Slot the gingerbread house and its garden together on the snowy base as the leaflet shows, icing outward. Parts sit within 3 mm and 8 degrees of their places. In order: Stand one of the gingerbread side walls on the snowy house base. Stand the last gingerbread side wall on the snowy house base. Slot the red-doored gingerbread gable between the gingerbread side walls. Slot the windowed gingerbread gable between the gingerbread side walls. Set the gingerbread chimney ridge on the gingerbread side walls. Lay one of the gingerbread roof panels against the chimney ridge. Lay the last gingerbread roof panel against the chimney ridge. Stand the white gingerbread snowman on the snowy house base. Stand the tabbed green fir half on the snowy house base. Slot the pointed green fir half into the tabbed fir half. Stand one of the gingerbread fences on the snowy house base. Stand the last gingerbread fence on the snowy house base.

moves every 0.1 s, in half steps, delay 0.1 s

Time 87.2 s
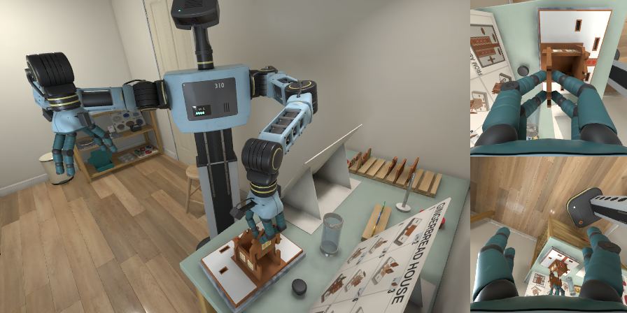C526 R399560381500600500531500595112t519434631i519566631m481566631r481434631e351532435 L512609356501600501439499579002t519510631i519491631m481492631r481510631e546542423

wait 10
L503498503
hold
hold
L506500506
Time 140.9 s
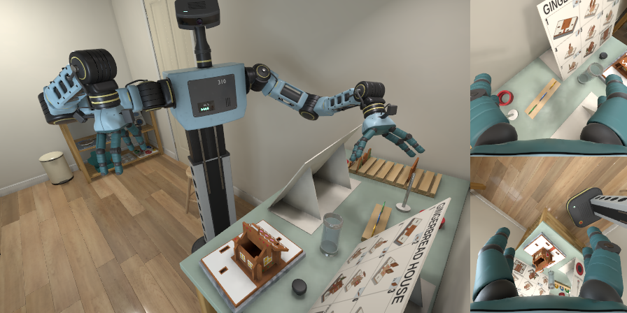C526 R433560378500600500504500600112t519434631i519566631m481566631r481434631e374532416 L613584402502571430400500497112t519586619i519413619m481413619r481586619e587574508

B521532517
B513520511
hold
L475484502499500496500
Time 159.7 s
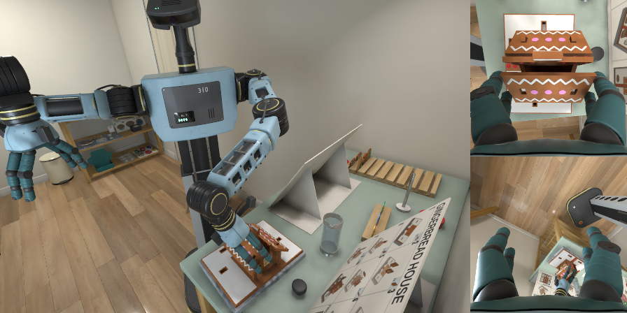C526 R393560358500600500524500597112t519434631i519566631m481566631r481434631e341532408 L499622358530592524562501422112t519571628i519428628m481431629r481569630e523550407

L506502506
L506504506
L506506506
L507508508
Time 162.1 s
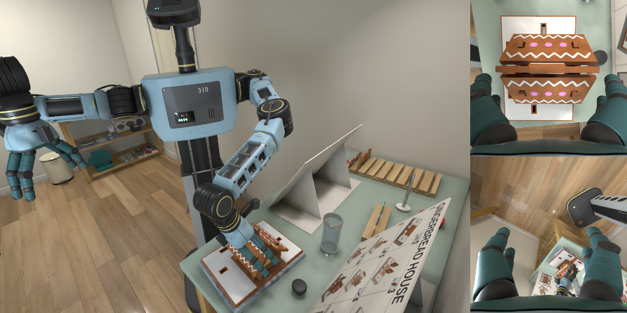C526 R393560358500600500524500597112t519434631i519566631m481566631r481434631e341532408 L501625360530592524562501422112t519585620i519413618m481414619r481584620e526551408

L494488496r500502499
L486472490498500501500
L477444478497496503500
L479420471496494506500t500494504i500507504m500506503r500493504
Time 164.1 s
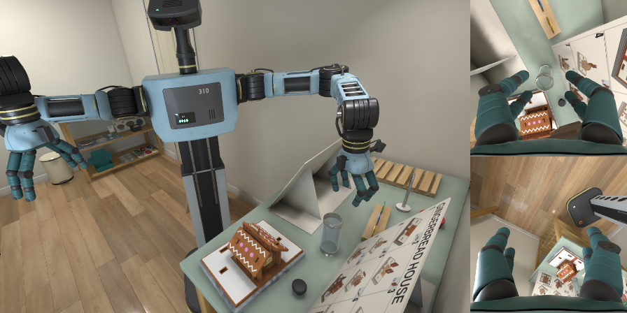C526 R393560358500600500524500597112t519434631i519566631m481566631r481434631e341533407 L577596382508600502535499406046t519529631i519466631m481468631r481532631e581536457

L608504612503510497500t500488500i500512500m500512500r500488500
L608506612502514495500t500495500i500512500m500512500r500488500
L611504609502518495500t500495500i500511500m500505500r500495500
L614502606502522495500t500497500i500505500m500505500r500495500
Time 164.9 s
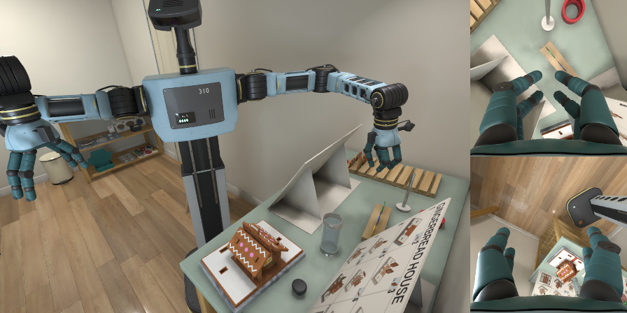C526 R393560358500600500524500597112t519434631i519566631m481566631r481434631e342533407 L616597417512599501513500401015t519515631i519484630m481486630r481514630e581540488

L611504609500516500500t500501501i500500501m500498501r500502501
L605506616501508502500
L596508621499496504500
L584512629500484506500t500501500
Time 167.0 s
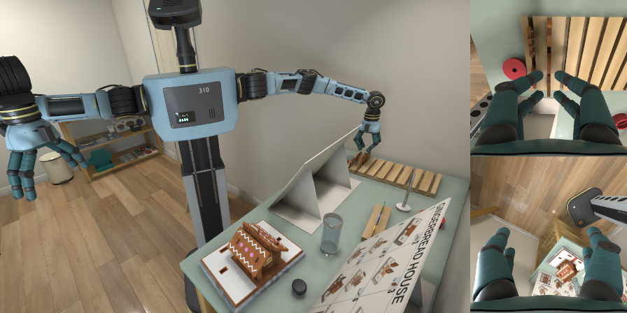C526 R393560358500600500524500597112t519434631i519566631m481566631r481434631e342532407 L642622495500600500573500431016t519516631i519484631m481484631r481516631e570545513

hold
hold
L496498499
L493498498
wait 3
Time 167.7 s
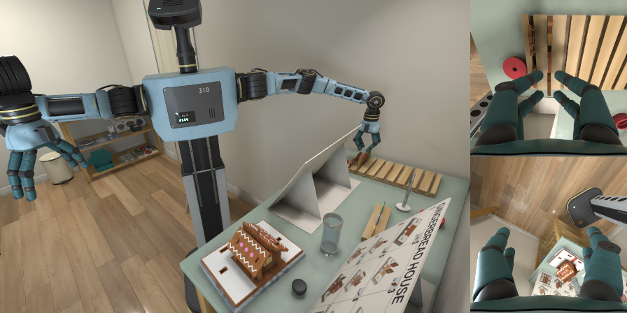C526 R393560358500600500524500597112t519434631i519566631m481566631r481434631e342532407 L641622495500600500573500431016t519516631i519484631m481484631r481516631e570545514

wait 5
L500516500
L502536499500502500500
L502550499
L500552500
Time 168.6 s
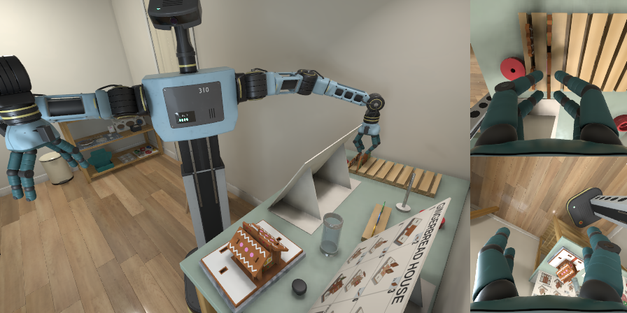C526 R393560358500600500524500597112t519434631i519566631m481566631r481434631e342532407 L642626495500600500572500431016t519516631i519484631m481484631r481516631e572546512

L498542501
L499530503
hold
hold
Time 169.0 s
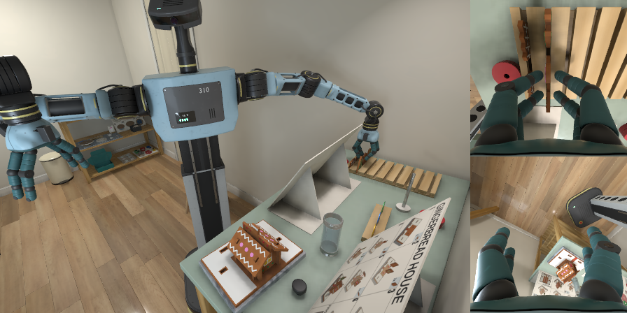C526 R393560358500600500524500597112t519434631i519566631m481566631r481434631e342532407 L642633495500600500572500431016t519516631i519484631m481484631r481516631e573548509

hold
Lt500494500i500505500m500506500r500495500
hold
Lt500494500i500505500m500506500r500495500
Lt500494500i500506500m500506500r500495500
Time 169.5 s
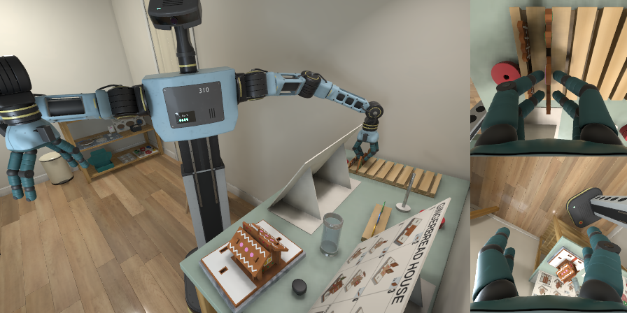C526 R393560358500600500524500597112t519434631i519566631m481566631r481434631e342532407 L642633495500600500572500431007t519511631i519488631m481488631r481512631e573548509

Lt500494500i500506500m500506500r500495500
Lt500499500i500501500m500506500r500495500
Lt500498499i500503499m500502500
Lt500494497i500509496m500505497r500495497
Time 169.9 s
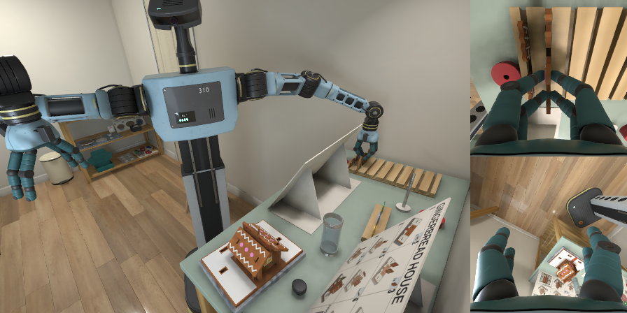C526 R393560358500600500524500597112t519434631i519566631m481566631r481434631e342532407 L642633495500600500572500431004t519509632i519489632m481494632r481508632e573548509

Lt500490496i500514494m500510495r500491495
Lt500489495i500516492m500513493r500488493
hold
L498486501r500489495
L498472501m500511494
L498464501i500516493e492496513
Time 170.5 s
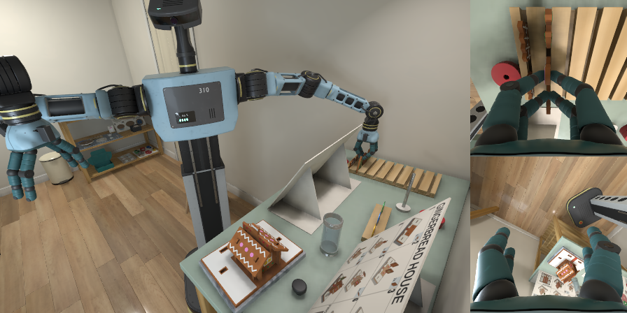C526 R393560358500600500524500597112t519434631i519566631m481566631r481434631e342532407 L642632494500600500572500431002t519508631i519490632m481495631r481506630e573547510

L496464501
L498474501
hold
hold
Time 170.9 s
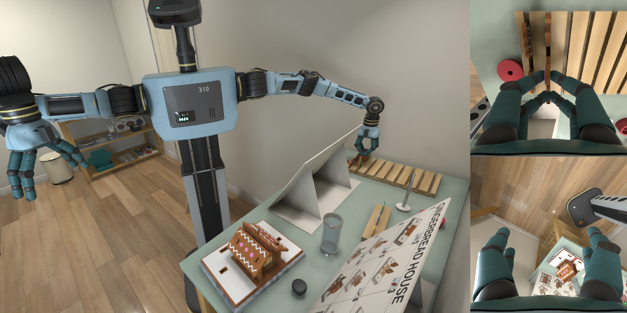C526 R393560358500600500524500597112t519434631i519566631m481566631r481434631e341532407 L642627494500600500572500431002t519508631i519490632m481495630r481507630e571547512

hold
L500486500
L502470493
L509442467500502500500
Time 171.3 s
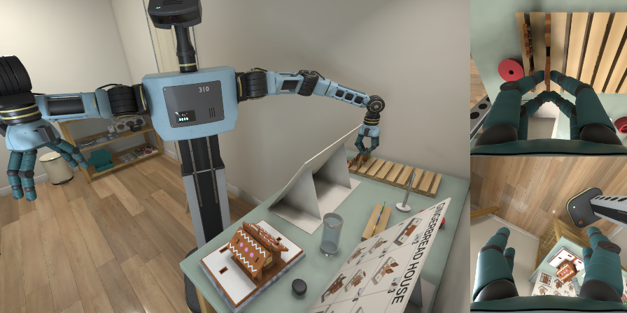C526 R393560358500600500524500597112t519434631i519566631m481566631r481434631e341532407 L642625494500600500572500431002t519508631i519490632m481495630r481507630e571546512

L518420432
L519410393500502500500
L513414364500504500500e531486444
L493426343
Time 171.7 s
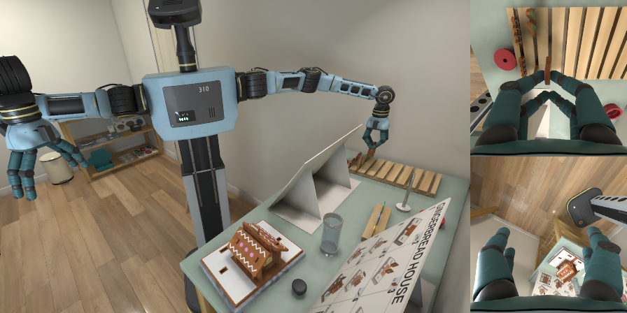C526 R393560358500600500524500597112t519434631i519566631m481566631r481434631e341532407 L645611480500600500571500430002t519508631i519490632m481495630r481507630e575543506

L468436337
L438446344500502500500
L412452355
L390460365500504500500
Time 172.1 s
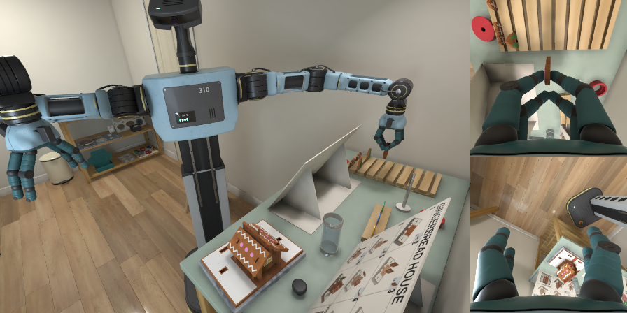C526 R393560358500600500524500597112t519434631i519566631m481566631r481434631e342532407 L638602453500600500570500429002t519508631i519490632m481495630r481507630e578541500

L376464372
L368468379
L363472383499502503500
L359474389
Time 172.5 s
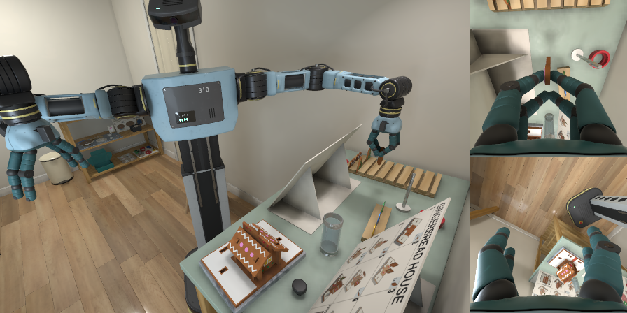C526 R393560358500600500524500597112t519434631i519566631m481566631r481434631e342532407 L617596431501600501569500428002t519508631i519490632m481495630r481507630e579540498

L357474390499504504500
L357472391
L357472391499504504500
Re501500502 L357472391e513484406
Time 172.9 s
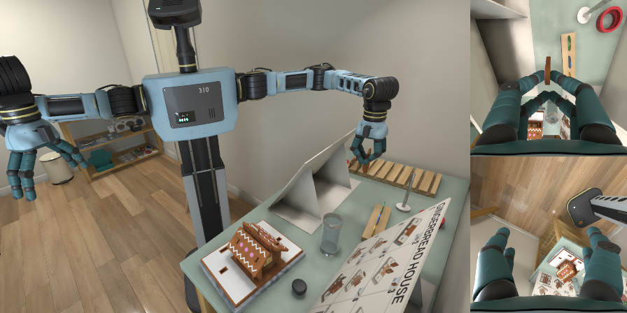C526 R393560358500600500524500597112t519434631i519566631m481566631r481434631e342532407 L594592412500600501568501426002t519508631i519490632m481495630r481507630e582539488

L356474392499504503500e507478395
L356472392e501472383
L354474395498504501500
L352476395499504503500
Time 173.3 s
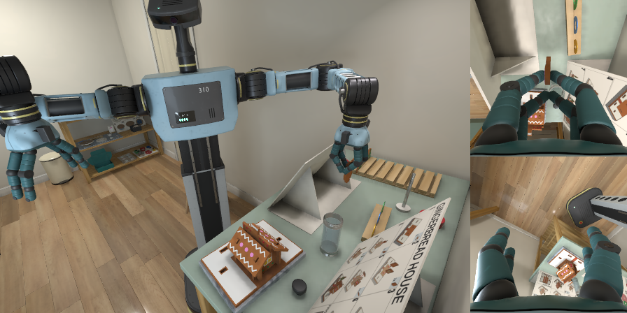C526 R393560358500600500524500597112t519434631i519566631m481566631r481434631e341532407 L571587394500600501566501425002t519508631i519490632m481495630r481507630e583535469

L349480399499504503500
L347486404499504503500
L344490407e442478366
L340496413
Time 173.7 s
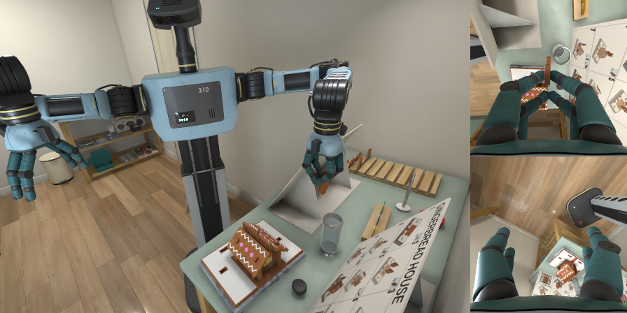C526 R393560358500600500524500597112t519434631i519566631m481566631r481434631e341532407 L546585377500600502564501424002t519508631i519490632m481495630r481507630e576531446

L338502420498504501500
L334512427
L332520434497504503500
L333536443
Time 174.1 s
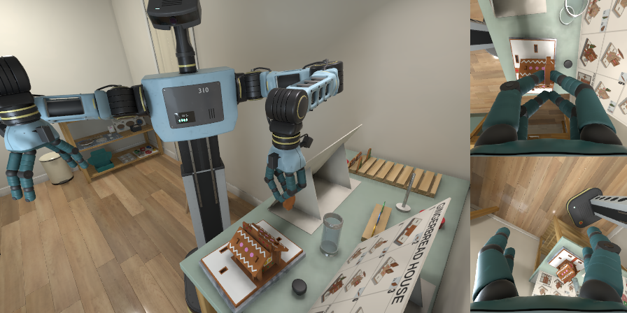C526 R393560358500600500524500597112t519434631i519566631m481566631r481434631e341532407 L519586363500600502563501422002t519508631i519490632m481495630r481507630e562530426

L338552449497502503500
L347574459
L361594467499502503500
L386612477
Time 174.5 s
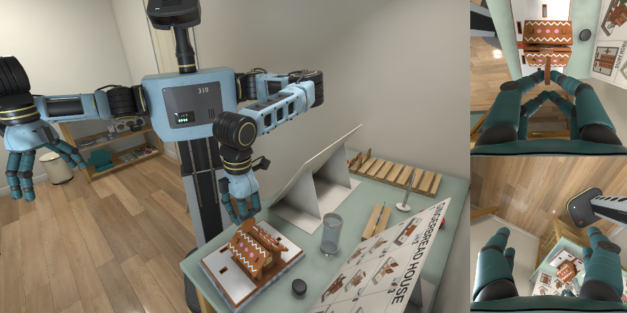C526 R393560358500600500524500597112t519434631i519566631m481566631r481434631e341532408 L493597355499600502562502422002t519508631i519490632m481495630r481507630e543535412

L412620485
L444616490496502501500
L467606497
L485588499
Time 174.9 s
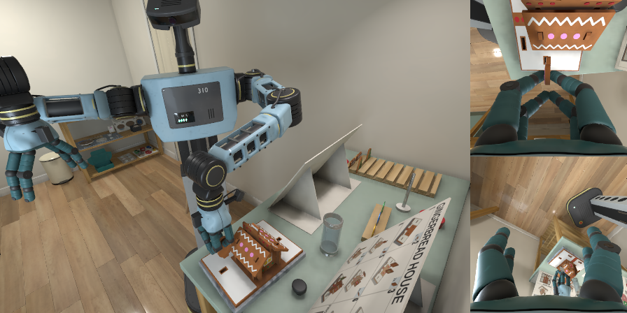C526 R393560358500600500524500597112t519434631i519566631m481566631r481434631e341532407 L480616352499600502561503421002t519507631i519490632m481495630r481507630e530545408

L494570502
L498546501
L499528503
hold
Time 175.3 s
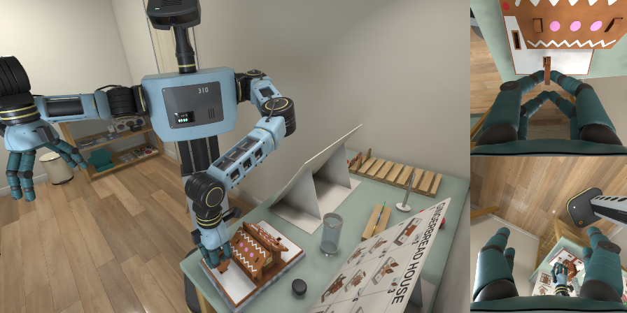C526 R393560358500600500524500597112t519434631i519566631m481566631r481434631e341532407 L479626352499600502561502421002t519507631i519490632m481495630r481507630e528550408

hold
hold
L503500503
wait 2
Lt500491496i500517492
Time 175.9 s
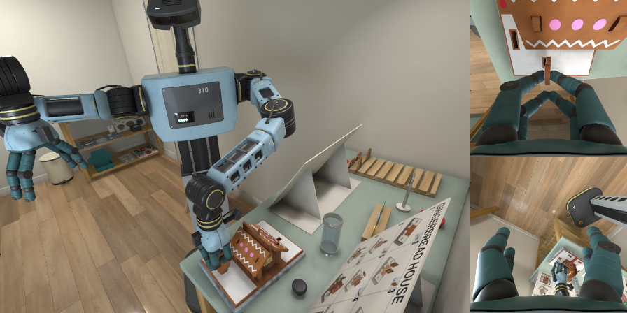C526 R393560358500600500524500597112t519434631i519566631m481566631r481434631e341532407 L479627352499600501561502421002t519508631i519490632m481495630r481507630e528551408

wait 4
L504498505
hold
hold
L503498503
hold
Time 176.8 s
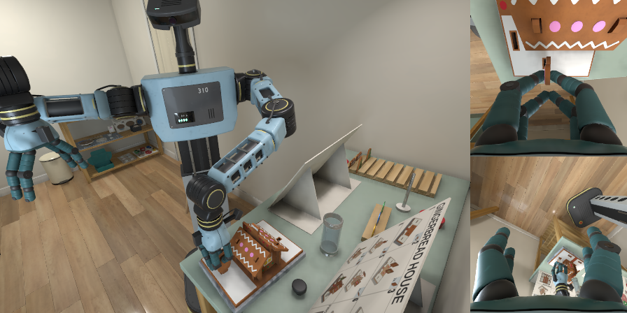C526 R393560358500600500524500597112t519434631i519566631m481566631r481434631e341532407 L480627352499600501561502421002t519508631i519490632m481495630r481507630e528551408

hold
L498500507501500502500
L496500512
L496500512503498501500
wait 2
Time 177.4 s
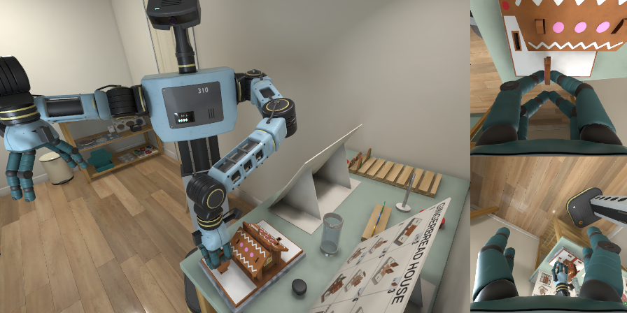C526 R393560358500600500524500597112t519434631i519566631m481566631r481434631e341532407 L479627353498600502562503421002t519508631i519490632m481495630r481507630e528551408

hold
L501502504
L501506504
L501508504
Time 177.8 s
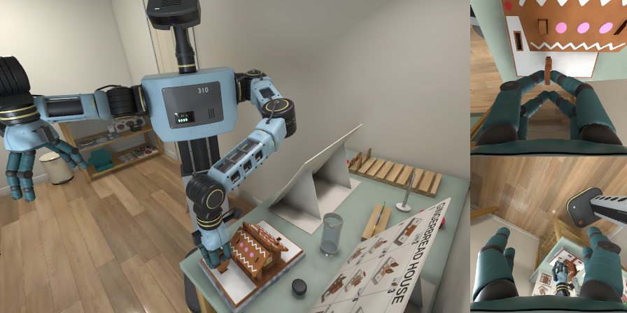C526 R393560358500600500524500597112t519434631i519566631m481566631r481434631e341532407 L479627353498600502562503422002t519508631i519490632m481495630r481507630e528551408

L501508502
hold
hold
hold
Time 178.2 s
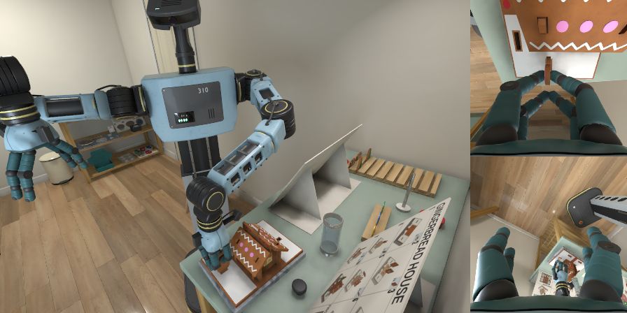C526 R393560358500600500524500597112t519434631i519566631m481566631r481434631e341532407 L479629353498600502562503422002t519508631i519490632m481495630r481507630e528552408

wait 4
L501504504
L501508504t500494497i500513494m500508496r500492496
L501508504t500498499i500504498m500503499r500497499
Lt500501500i500499500m500499500r500501500
Lt500503500i500496500m500497500r500503500
